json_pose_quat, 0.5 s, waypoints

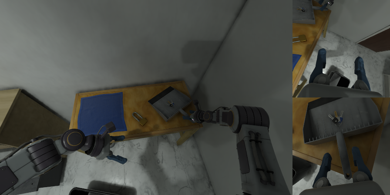R 457 -388 695, 54 20 -82, 33 -94 -1, 52. L 336 38 936, -22 -69 -69, -97 10 21, 72. Base. Camera 226 -22 1429, 51 -17 -84, -32 -95 0
{"right": {"position": [0.457, -0.388, 0.695], "rotation": [0.053, -0.940, -0.161, -0.296], "gripper": 0.052}, "left": {"position": [0.336, 0.038, 0.936], "rotation": [0.348, 0.645, -0.655, 0.185], "gripper": 0.072}, "base": [0.000, 0.000, 0.000]}

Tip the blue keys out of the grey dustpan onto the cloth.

{"right": {"position": [0.484, -0.380, 0.658], "rotation": [0.054, -0.938, -0.165, -0.300]}}
